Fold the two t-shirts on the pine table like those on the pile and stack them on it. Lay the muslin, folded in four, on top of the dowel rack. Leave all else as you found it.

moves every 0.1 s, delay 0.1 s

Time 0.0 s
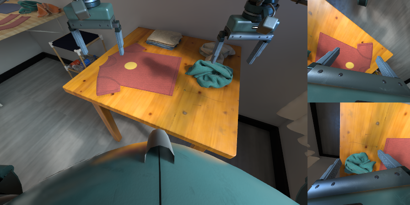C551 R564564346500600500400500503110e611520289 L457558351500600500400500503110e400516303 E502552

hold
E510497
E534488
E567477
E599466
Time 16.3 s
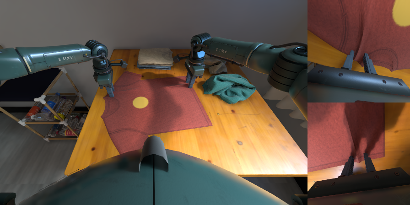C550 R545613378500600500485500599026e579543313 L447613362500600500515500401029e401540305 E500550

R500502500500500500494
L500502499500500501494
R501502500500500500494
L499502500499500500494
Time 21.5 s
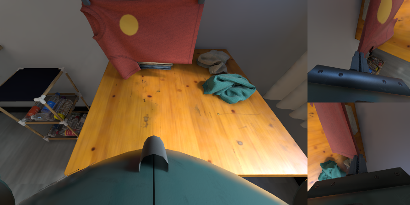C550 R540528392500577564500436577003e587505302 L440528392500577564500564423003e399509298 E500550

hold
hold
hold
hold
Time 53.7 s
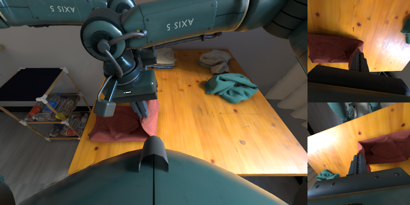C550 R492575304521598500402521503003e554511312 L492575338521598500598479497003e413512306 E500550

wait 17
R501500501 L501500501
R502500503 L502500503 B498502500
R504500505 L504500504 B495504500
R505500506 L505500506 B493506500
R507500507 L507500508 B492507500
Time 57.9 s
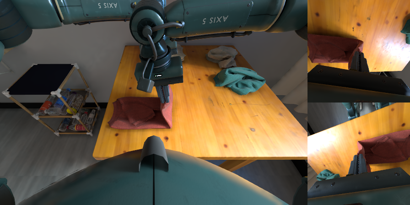C550 R508575318521598500402521503003e571513311 L508575352521598500598479497003e433516313 E500550

R515500503 L515500504 B496515500
R516500504 L516500504 B497515500
R515500505 L515500504 B496515500
R516500504e514496494 L516500504 B496515501
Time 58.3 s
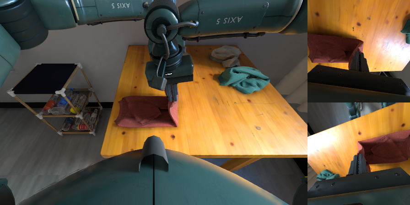C550 R515575319521598500402521503003e577514310 L515575353521598500598479497003e440517313 E500550

R515500503e513496494 L515500503 B496515501
R514499504e512499495 L514500503 B497514500
R513500504e512502496 L513500504 B497513500
R512500503 L513500503 B497512500
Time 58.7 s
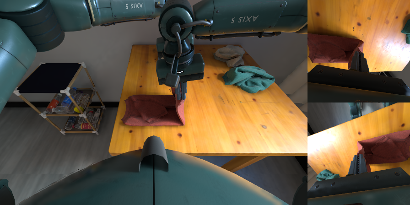C550 R521575321521598500402521503003e583513307 L521575355521598501598479497003e447518313 E500550

R510500502 L511500502 B497511500
R509500502 L508500502 B498509500
R507500502 L507500502 B498507500
R505500502 L505500502 B499505500
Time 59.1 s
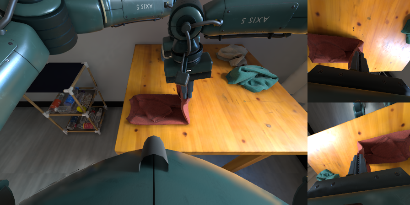C550 R526575322521598500402521503003e587514306 L526575356521598501598479497003e452519313 E500550

R503500501 L503500500 B499503500
hold
L501500501499500500500
hold
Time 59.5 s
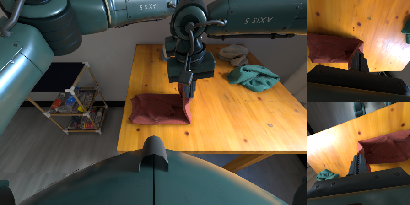C550 R527575322521598499402521503003e588514305 L527575356521598501598479497003e454519313 E500550

L500500500
hold
hold
hold
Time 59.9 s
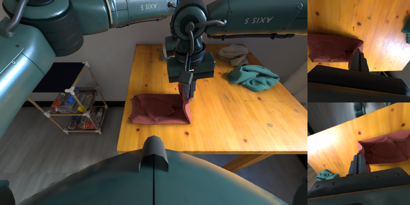C550 R527575322521598500402521503003e588514305 L527575357521598500598479497003e455520313 E500550

R487501500500500499500 L487501500500500499500
R474502499500500497500 L474502500500500497500
R467503499 L467503500500500496500
R468503499500500497500 L468503499500500497500
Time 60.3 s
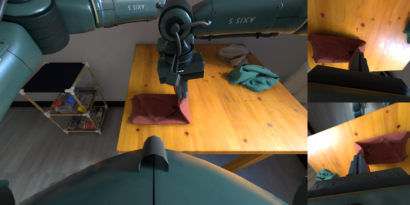C550 R520576322524597500403524503003e582514308 L520576357524597500597476497003e448519314 E500550

R470504499500500497500 L470504499500500498500
R470506499501500497500 L470506500500500497500
R471509500501500498500 L470509500500500497500
R471512500500500498500 L471511500500500497500
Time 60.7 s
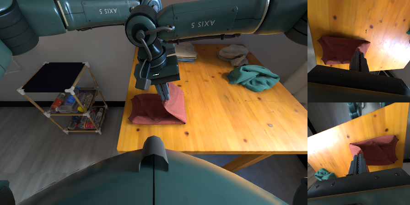C550 R507578322528596500404528504003e567514312 L507578356528596500596472497003e432520313 E500550

R471513499500500497500 L471512499500500497500
R472513499500500497500 L472513499500500497500
R473515499500500497500 L474516499500500497500
R476519499500500497500 L477520500499500497500
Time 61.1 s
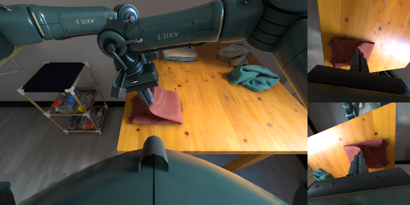C550 R495583322532595500405532504003e552518314 L495583356532595501595468497003e418523311 E500550

R478522500500500497500 L478522500499500496500
R479523500500499497500 L479522500500500496500
R482525499500499497500 L483524499500500496500
R487527499500500497500 L487527499500500496500
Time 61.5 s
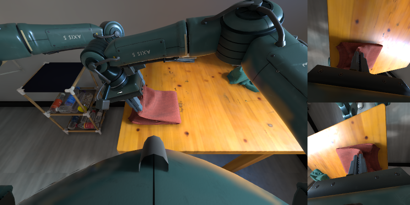C550 R485593322537593500407537503003e539524313 L485593356537593500593463497003e409529308 E500550

R490529499500500496500 L490530499500500496500
R491528499500500496500 L492528500500500497500
R495518499 L495517500500500498500
L498505500
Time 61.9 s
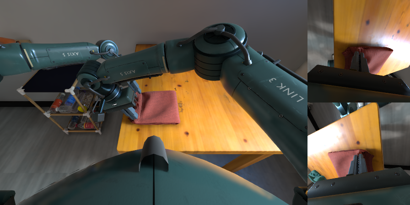C550 R481605321543591500410542503003e529532311 L481605355542591500591458497003e404537306 E500550

hold
hold
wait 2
R500500500
R500500500500500500519 L500500500500500500519
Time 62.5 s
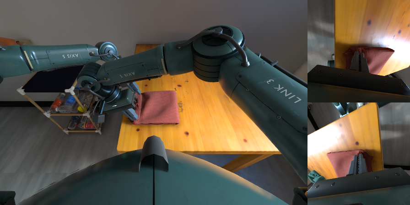C550 R481605321542591500409542503003e529533311 L481605355542591500591458497003e403538306 E500550

hold
hold
hold
hold
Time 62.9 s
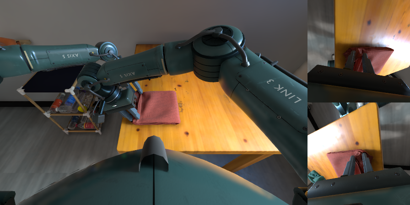C550 R481605321542591500409542503022e529533311 L481605355542591500591458497022e403538306 E500550

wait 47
R496502501500500507500 L497501500500500507500
R492503501500500513500e517496506 L493503500500500513500e514484506
R490503500500500516500 L491503500501500516500
R488502500500500517500 L488503500501500517500
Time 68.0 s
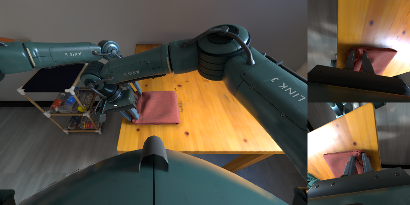C550 R479606321533594500406533503022e532532312 L479606355533594500594467497022e406535307 E500550

R486502500500500517500 L485503500500500517500
R484501500500500516500 L483501501500500516500
R483497500500500513500 L483497501500500513500
R484492500500500510500 L483492500500500510500
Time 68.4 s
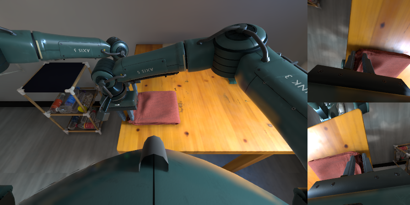C550 R473607321509600500400509503022e540533315 L473607355510600500599490497022e412529310 E500550

R489485499500500506500 L485485500500500506500
R496480499500501502500 L487481500500501502500
R508481499500506500500 L489482500500506500500
R520484499500511500500 L490485500500511500500
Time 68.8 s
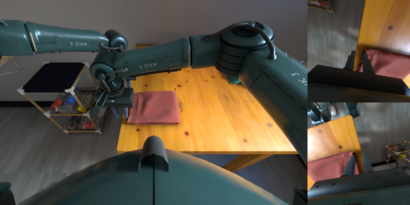C550 R469601321500600500400500504022e542532315 L467601355500600500600500496022e411525309 E500550

R530484498500515500500 L490485501500514500500
R536482497500516500500 L489484501500516500500
R537482497500516499500 L487484501499517500500
R538482497500516499500 L487483501500517500500
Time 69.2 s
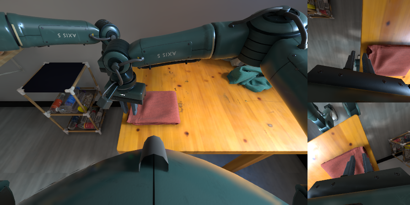C550 R480594320499600500403499523022e554526315 L462594356500600500597500477022e407522307 E500550

R538482497499516500500 L487483502500516500500
R538481497499516500500e538485491 L488483501500516500500
R538482497500516499500 L487484501500516500500
R538482497500516499500 L487483501500516500500
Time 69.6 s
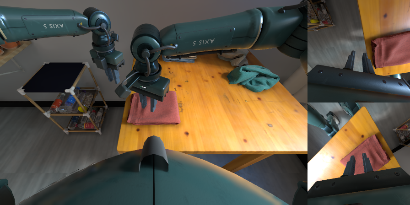C550 R497586319499600500411499546022e571520313 L456587356500600500588500453022e403520304 E500550

R537482497500516500500 L488483501500516500500
R538482497499516500500 L488484501500516500500
R538482497499516500500 L487484501500516500500
R535483498500515499500 L488484501499515500500
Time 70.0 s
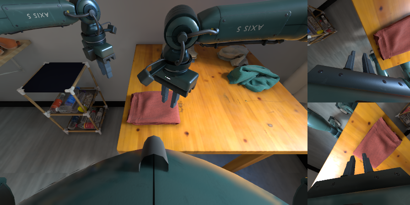C550 R513578317500600500425499566022e587516306 L451580356500600500575500433022e400518301 E500550

R522490498500509499500 L493490501500509500500
R508496499 L497497501500503500500
hold
hold
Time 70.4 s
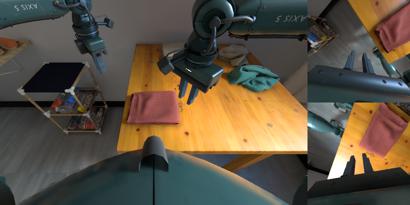C550 R523573317500600500436500576022e596514301 L448575357500600500564500423022e398517300 E500550

R499500500500500500500
B500502498
B499505493
B498509488
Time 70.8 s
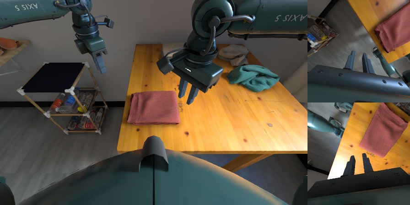C550 R523573317500600500436500576022e596514301 L448575357500600500564500423022e398517300 E500550

R500500500 B497512484
B497516480
B496520475
B495523471
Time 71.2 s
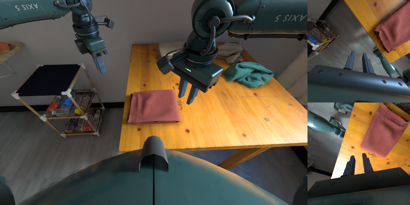C550 R523573317500600500435500576022e596514302 L448575357500600500564500423022e399517299 E500550

B495525467
B495528463
B494531460
B494533458
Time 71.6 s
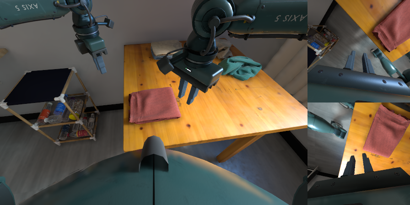C550 R523573317500600500436500576022e597514303 L448575357500600500564500423022e399517299 E500550

L500500499 B494535455
B493537453
B493538452
R500500500 B493538451
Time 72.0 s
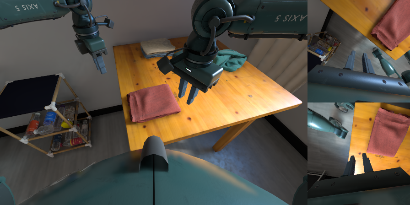C550 R523573317500600500436500576022e597514303 L448575357500600500564500423022e399517299 E500550

B493539449
B493539449
B493540449
B493539451
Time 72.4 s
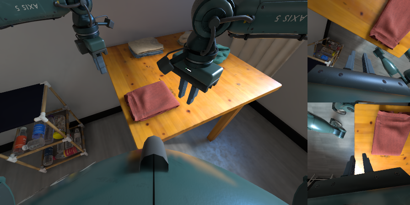C550 R523573317500600500436500576022e597514303 L448575357500600500564500423022e399517299 E500550

B493538451
B494536453
B494535455
B494533458
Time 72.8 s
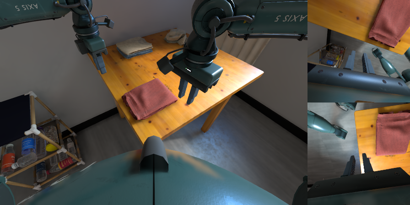C550 R523573317500600500436500576022e597514303 L448575357500600500564500423022e399517299 E500550

B494531460
B494528463
B495526467
B496523470
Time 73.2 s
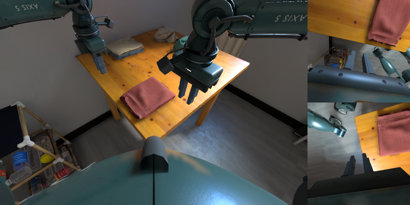C550 R523573317500600500436500576022e597514303 L448575357500600500564500423022e399517299 E500550

B496519475
B496516479
B497513483
B498509488
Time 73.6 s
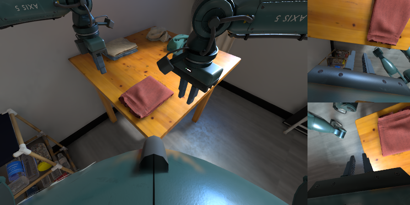C550 R523573317500600500436500576022e596514302 L448575357500600500564500423022e399517300 E500550

B499505493
B500503497
B501503497
B501505493
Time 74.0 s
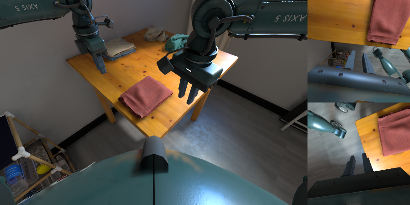C550 R523573317500600500436500576022e596514301 L448575357500600500564500423022e398517300 E500550

B501509487
B502513482
B503517478
B504520473
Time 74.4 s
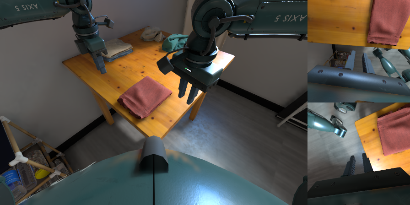C550 R523573317500600500435500576022e596514302 L448575357500600500564500423022e399517299 E500550

B505523469
B505526465
B505528461
B506530458
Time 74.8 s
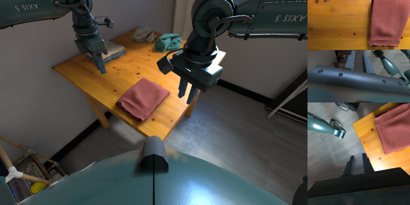C550 R523573317500600500436500576022e597514302 L448575357500600500564500423022e399517298 E500550

B507533455
B508535453
B508536451
B508537449
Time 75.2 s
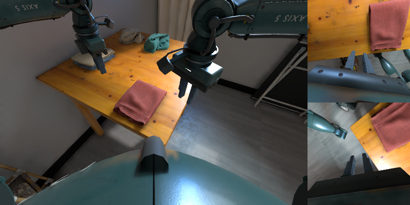C550 R523573317500600500436500576022e597514303 L448575357500600500564500423022e399517298 E500550

B508538448
B508538448
B508539447
B508538448
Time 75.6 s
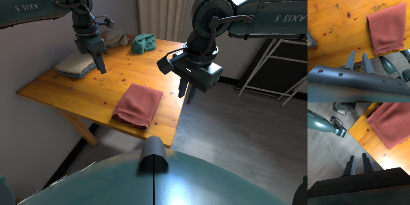C550 R523573317500600500436500576022e597514303 L448575357500600500564500423022e399517298 E500550

B508537448
B508536450
B508536452
B507534454
